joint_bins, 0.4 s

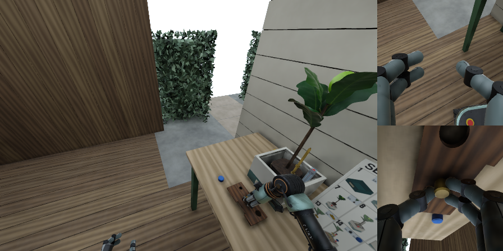R joints 0 27 111 -140 90 59, 472 -286 848, 28 26 -93, -68 73 0, 11, tips 0 -14 145, 12 15 146, -12 13 146. L joints -57 10 137 1 -29 88, 307 243 844, 78 -6 -63, -17 -98 -11, 42, tips 0 30 146, 12 -29 147, -12 -29 146. Torso joints 723. Base. Head 0 35. Camera 139 0 1504, 82 0 -57, 0 -100 0

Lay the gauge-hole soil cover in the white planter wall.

132 135 137 135 137 137 0 128 133 125 128 124 126 128 124 126 128 128 128 128 128 128 85 128 128 128 128 128 128 128 128 128 128 128 128 128 128 128
